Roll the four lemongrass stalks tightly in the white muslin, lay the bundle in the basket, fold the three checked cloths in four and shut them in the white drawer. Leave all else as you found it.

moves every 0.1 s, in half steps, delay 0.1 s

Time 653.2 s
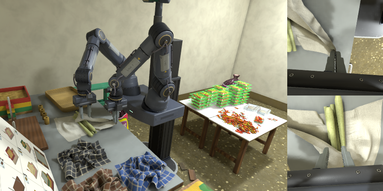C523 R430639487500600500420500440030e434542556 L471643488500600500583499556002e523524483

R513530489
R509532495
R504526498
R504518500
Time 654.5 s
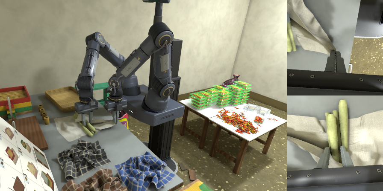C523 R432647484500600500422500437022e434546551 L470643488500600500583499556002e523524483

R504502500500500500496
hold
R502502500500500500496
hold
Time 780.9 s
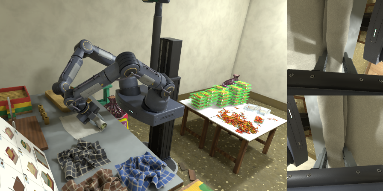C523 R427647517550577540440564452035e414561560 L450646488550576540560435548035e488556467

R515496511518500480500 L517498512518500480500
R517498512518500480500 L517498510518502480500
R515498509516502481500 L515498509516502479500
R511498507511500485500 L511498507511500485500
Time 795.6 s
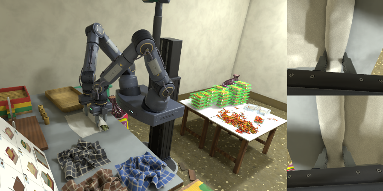C523 R427651517500600500422500438033e429535572 L451651488500600500578500562032e504533479

R504500500509500489500 L504500500509500489500
R506496501516500481500 L504498502514500483500
R508494503518500478500 L506496503518500478500
R508494503518500476490 L508494503520500476490
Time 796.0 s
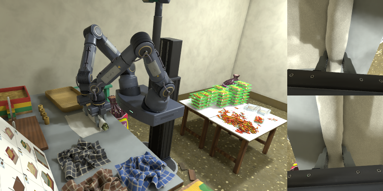C523 R428650518510599508422512438031e426538572 L451650489510599507577488562031e503535477

R508496503518500476500 L508494505520500478509
R506496503511500485500 L506496503511500487490
L504500500505500494490
L504500500500500500509
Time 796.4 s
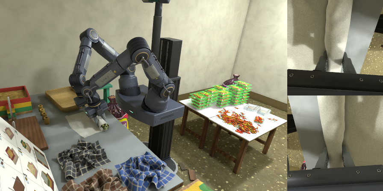C523 R428649518523596518425529440030e421543569 L452649489522596518575471560031e500540473

R502502500500500500500 L504502500500500500500
hold
R502502500500500500508
hold
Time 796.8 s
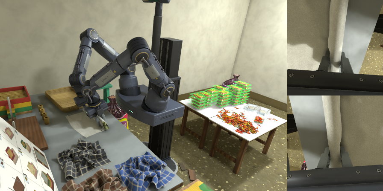C523 R428649518523596518425529440023e421543570 L452649489523596518575471560027e500540473

hold
R506500503509500491500 L504498500509500491500
R508496503516500481500 L506494501516500481500
R506494503520500476500 L506494501520500476500
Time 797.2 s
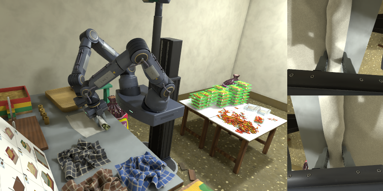C523 R429648519527594522427535442031e420544569 L452648489527594522573465559031e499541472

R506494503520500476500 L506494503520500476500
R508494503520500476500 L508496503520500476500
R508496503520500476500 L508496503518500476500
R508496505520500476500 L508496505519500474500
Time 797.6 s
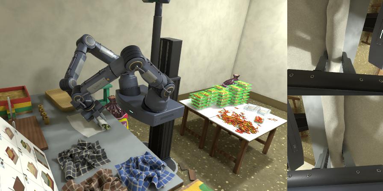C523 R429647519543584534435555448031e416552564 L453647490542584535565445552031e494549469

R508496503520500476500 L508496505520500474500
R508496503518500476500 L508496503520500476500
R508496503518500476500 L508496503520500476500
R506496505518500476500 L508496503518500476500
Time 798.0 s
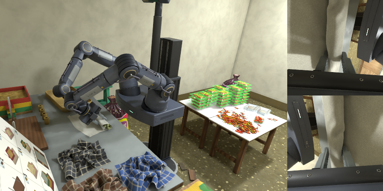C523 R430646520557569545446572457031e414562559 L453646490557569546554427543031e487558467

R506496505518500478500 L508498503518500478500
R506498503514500483500 L506500503514500483500
R506500503509500489500 L506500501509500489500
L504500500
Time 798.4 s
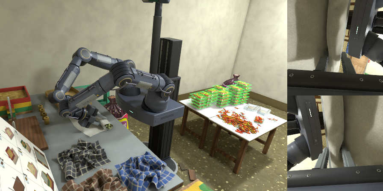C523 R430645520565555552457584466031e412571555 L454645491565554553542416534031e482567466

R504500500502500498500
hold
hold
hold
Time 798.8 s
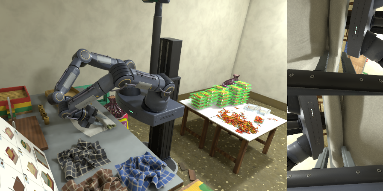C523 R431645520567553553459585467031e412573554 L454645491566553553541415533031e482568466

hold
hold
hold
R502498500495500508500 L502498500495500506500
R500494498491500515500 L500492498491500513500
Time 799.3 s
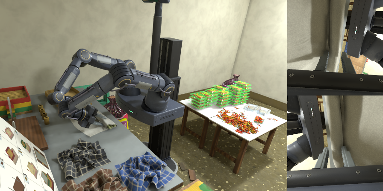C523 R431645520566553553459585467031e412573554 L454645491566553553541415533031e482568466

R498486496484500521500 L500486496484500521500
R498486496480500524500 L498486496480500526500
R498484498477500528500 L498484498477500528500
R502486500477500528500 L502486500477500528500
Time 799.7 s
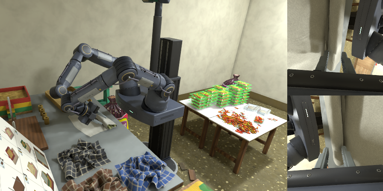C523 R430643519558566547448575459031e413563558 L453643490558566547552425542031e486559467

R506486503477500530500 L506486503477500530500
R510488505477500530500 L508488505477500530500
R510488505477500528500 L510490505479500528500
R510492505480500526500 L512492505480500526500
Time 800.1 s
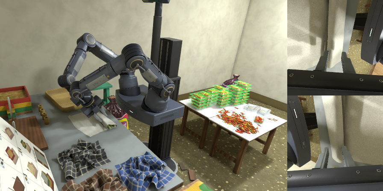C523 R430640520542584534434554448031e418549567 L454640491542584534565446553031e496545470

R512492505479500528500 L512492505477500528500
R513494507477500528500 L512494505477500528500
R513498507477500528500 L513496507479500528500
R513500507477500528500 L513500509479500528500
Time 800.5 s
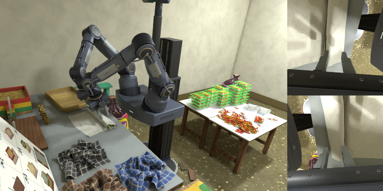C523 R432638521525595520426532441031e424537575 L455638492525595520574468559031e506535475

R513502507479500528500 L513502509479500528500
R513500509480500526500 L513502507480500526500
R510500505486500519500 L512500505484500519500
R508500505491500511500 L508500503491500511500
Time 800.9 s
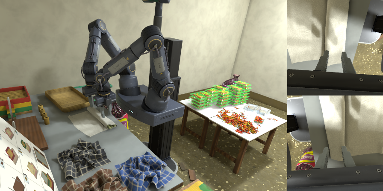C523 R434638523505600504422507438031e432529581 L457638494505600505578493562031e515527482

R504502500495500506500 L504502500495500506500
R504502500
hold
hold
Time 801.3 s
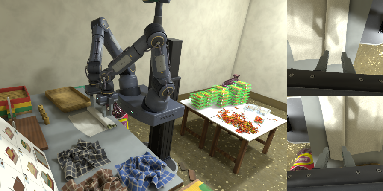C523 R435638523500600500422500438031e434527583 L458638494500600500578500563031e517525484

R502502500500500500540 L504502500500500500540
R502500500500500500540 L504502500500500500540
R502500500500500500540 L504500500500500500540
R504500498500500500540 L502500498500500500535
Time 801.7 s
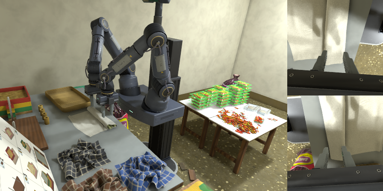C523 R435638523500600500422500438031e434527583 L458638494500600500578500563046e517525484

R504502498500500500540
R504502500500500502529
L504502500
hold
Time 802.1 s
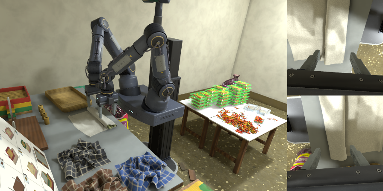C523 R435638523500600500422500438071e434527583 L458638494500600500578500563074e517525484

hold
hold
R502502498
R500510498 L504510500
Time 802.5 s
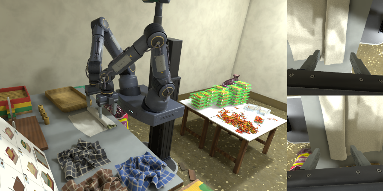C523 R435638523500600500422499438074e435527583 L458638494500600500578500563074e517525484

R498522498 L504522500
R498534498 L504534500
R498540496 L504540500
R500544496 L504544500
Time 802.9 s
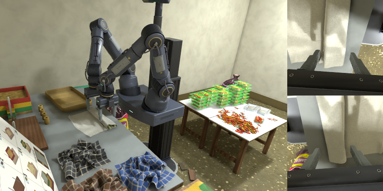C523 R434643523500600500422500438074e433528580 L458643494500600500578500563074e514526483

R502540498 L504540500
R504532500 L504532500
R504520500 L504520500
L504512500
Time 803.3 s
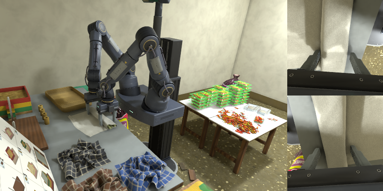C523 R434650523500600500422500438074e432532575 L459650494500600500578500563074e508529482

R502504500
L502502500
hold
R504502500500500500496 L502500498500500500496
hold
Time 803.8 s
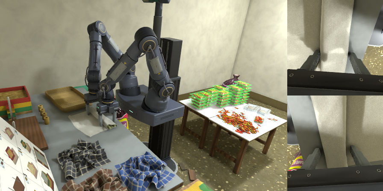C523 R434651523500600500422500438074e431532574 L459651494500600500578500563074e507530482

hold
L504502500500500502496
R502500498502500500496
L502502500500500500496
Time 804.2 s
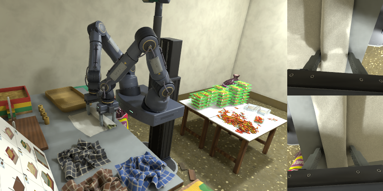C523 R434651523500600500422500438067e431532574 L459651494500600500578500563066e507530482

R502502500500500500496
R504502500 L502502500500500500496
R504500500500500500496
L504502500500500500496
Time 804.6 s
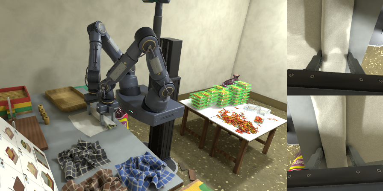C523 R434651523500600500422500438059e431532574 L458651494500600500578500563058e507530482

R502502500500500502496
R502502500 L504500500500500500496
R502502500500500500496
L504502500500500500496
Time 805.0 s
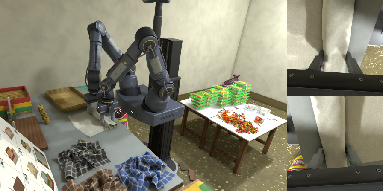C523 R434651523500600500422500438051e432532574 L459650494500600500578500563051e507530482

R502502498500500500496
L502504500500502500496
R502500498500500500496
hold
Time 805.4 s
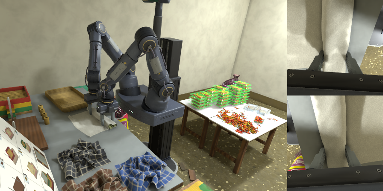C523 R434651523500600500422500438044e431532574 L459651494501600500578500563048e507530482

R502502500500500502496 L504502500500500502496
hold
L504500500
hold
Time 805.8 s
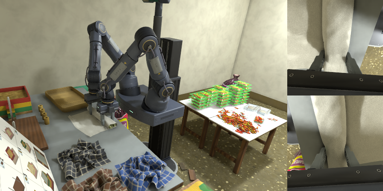C523 R434651523500600500422500437044e431532574 L458651494500600500578500563048e507530482

R502500500500502500500
hold
hold
R502500498504502496500 L504500498505502494500
R502500498509502491500 L504500498509502489500
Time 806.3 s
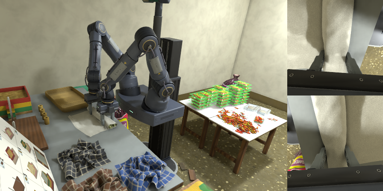C523 R434651523500600501422500437044e431532574 L458651494500600500578500563048e507530482

R502498500512502483500 L502498498514500483500
R504496500514500479500 L502496500516500479500
R504494500518500478500 L502494500518502478500
R504494500518500478500 L502494498518500478500
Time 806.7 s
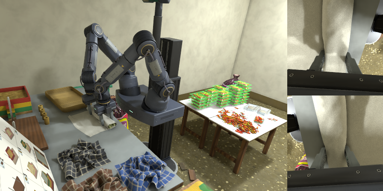C523 R434650523513599510423516438044e426536574 L458650494513599510577484562048e506533478

R502494498518502478500 L502494500518500478500
R502494498518502478500 L502494500518500478500
R502494498518500480500 L502494498518500478500
R502494498516500479500 L502494500520500478500
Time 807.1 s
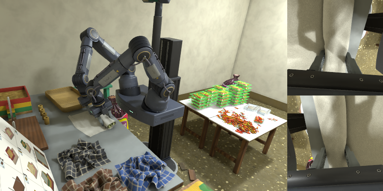C523 R434648523529593523427537442044e421543571 L458648494528593522573464559048e502539473

R500496498516500479500 L502494500520500478500
R500494498518500478500 L500494498518500478500
R500494498518500480500 L500496498518502478500
R500496498518502480500 L500496498518502478500
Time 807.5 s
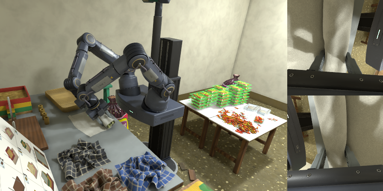C523 R433647522543584534435555448044e417550567 L457647493542584534566446553048e497546469

R500496498518502480500 L502496498518500478500
R500496496516500477500 L502496498518500478500
R500496496516500479500 L502496498518500478500
R500496498518500480500 L500496498518500478500
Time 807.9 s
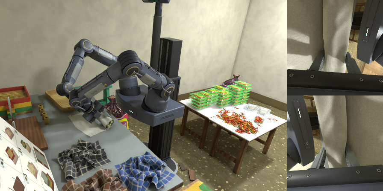C523 R433646522555571544445571455044e414559562 L457645493555571544556430545048e490554467

R500496498518500480500 L500498498518500478500
R500498498516500481500 L500498498518500480500
R502498498511500485500 L502500500513500485500
R502500500509500491500 L504500500509500491500
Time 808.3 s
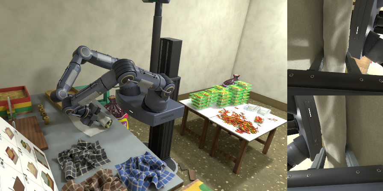C523 R432645521564557552456583465044e412568557 L456644492564556552544417535048e485563466

hold
hold
hold
R504494500500500500516
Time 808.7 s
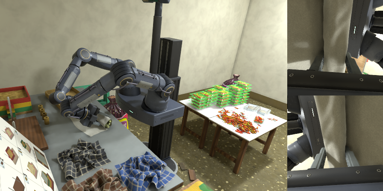C523 R432645521566553553459585467044e412571555 L456644492566553553542415533048e483566465

R506488503498500502500
R506490503491500511500
R504498500484500523500
R502506498479500528500
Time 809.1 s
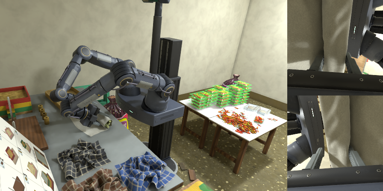C523 R432643522563558551455581464060e412568557 L456644492566553553542415533048e483566465

R500508498477500528500 L504502500500500500500
R500508498478500526500
R500510498477500528500
R500510498479500528500
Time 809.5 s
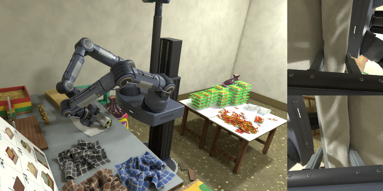C523 R432644521550577540440564452060e414557562 L456644492566553553542415533048e483566465

R500510498479500528500
R500510498477500528500
R500512498477500528500
R500512498477500528500
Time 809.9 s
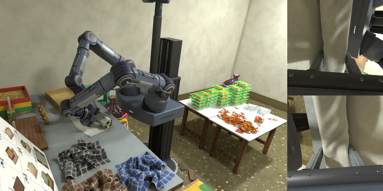C523 R431647521533591526429542443060e418547568 L456644492566553553542415533048e483566465

R500512498480500526500
R498512498479500528500
R498514498479500528500
R498512498479500528500
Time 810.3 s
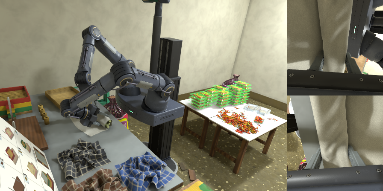C523 R431649520514598512423518439060e424539572 L456644492566553553542415533048e483566465

R498510496480500524500
R500506496487500515500
hold
R502502500500500502500
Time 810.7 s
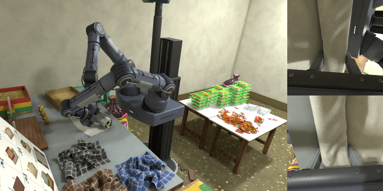C523 R430651520500600500422500437060e430534573 L456644492566553553542415533048e483566465

hold
hold
R502502500500500500496
hold
hold
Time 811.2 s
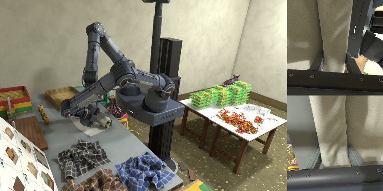C523 R430651520500600500422500437060e430534573 L456644492566553553542415533048e483566465

R504502500500500500496
hold
R504500500500500500496
hold
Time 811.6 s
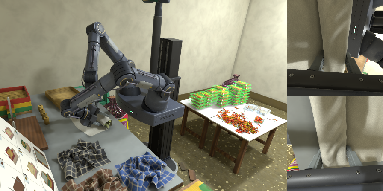C523 R430651520500600500422500437052e430534573 L456644492566553553542415533048e483566465

R502502498500500500496
R502502498
R502502500500500502496
hold
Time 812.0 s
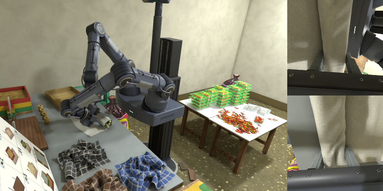C523 R430651520500600500422500437044e430534573 L456644492566553553542415533048e483566465

R504500500500500500496
hold
R504502498500500500496
hold
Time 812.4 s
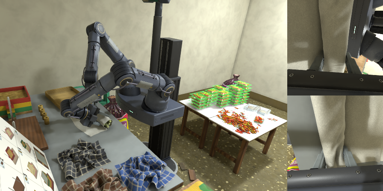C523 R430651520500600500422500437037e430533573 L456644492566553553542415533048e483566465

R502500500500500500496
R502500500
R504502500502500500496
hold
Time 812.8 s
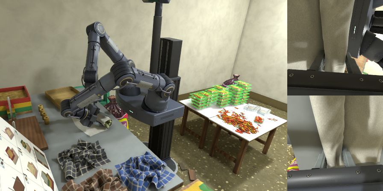C523 R430651520500600499422500438032e430533573 L456644492566553553541415533048e483566465

hold
hold
hold
R504502500500498500504 L504496502500500500516
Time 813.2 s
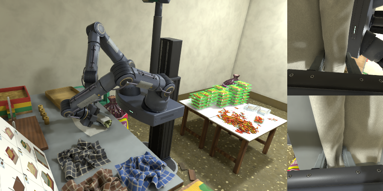C523 R430651520500600500421500438033e430534573 L456644492566553553541415533048e483566465

L504490502500500502500
L504490502493500511500
R500500498500500502504 L502498500484500523500
R502502498500502500504 L500506498477500528500
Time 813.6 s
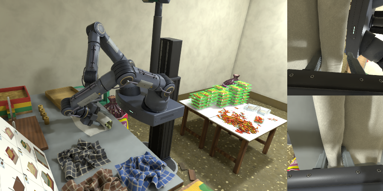C523 R430651520500600500422500437029e430534573 L456643493565556552543417535063e485564466

L500508498479500528500
R502502500500500500504 L500510496479500528500
L500510496480500526500
L500510498478500526500
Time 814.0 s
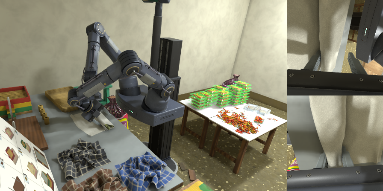C523 R430651520500600500422500438028e430534573 L456644492551575542559434547064e491553467

L500512498477500528500
L500512498477500528500
L500512496479500528500
L498512496479500528500
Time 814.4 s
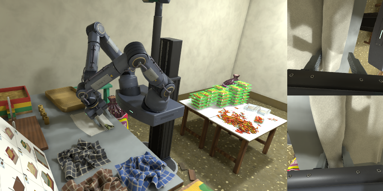C523 R430651520500600500422500437027e430534573 L455646492536589528569454556064e497544471

L498512496477500528500
L498514498477500528500
L498514496478500526500
L499514494480500526500
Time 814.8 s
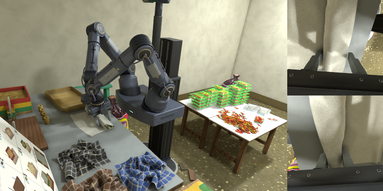C523 R430651520500600500422500437027e430534573 L454649491517598513576479561064e503537475

L498512496480500526500
L498506498488500517500
L500502500
hold
